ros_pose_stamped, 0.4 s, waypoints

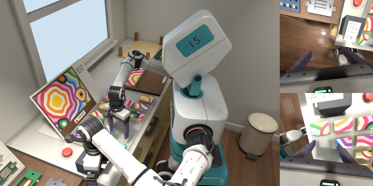R 406 -2 930, -1 -1 -100, 83 -56 0, 94. L 419 341 1052, 0 0 -100, 0 -100 0, 128. Base. Camera 244 796 1805, 5 -79 -61, -100 -7 1
right_pose: {position: {x: 0.4062, y: -0.0022, z: 0.9297}, orientation: {x: 0.882, y: 0.472, z: -0.007, w: 0.004}}
right_gripper: {position: 0.0942}
left_pose: {position: {x: 0.4190, y: 0.3406, z: 1.0524}, orientation: {x: -1.000, y: -0.001, z: 0.000, w: 0.001}}
left_gripper: {position: 0.1280}
base: {forward: 0.0000, left: 0.0000, turn_left: 0.000}

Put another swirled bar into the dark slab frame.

right_pose: {position: {x: 0.4070, y: 0.0667, z: 0.9220}, orientation: {x: 0.801, y: 0.599, z: 0.001, w: 0.003}}
left_pose: {position: {x: 0.4191, y: 0.3403, z: 1.0522}, orientation: {x: -1.000, y: -0.001, z: 0.000, w: 0.000}}
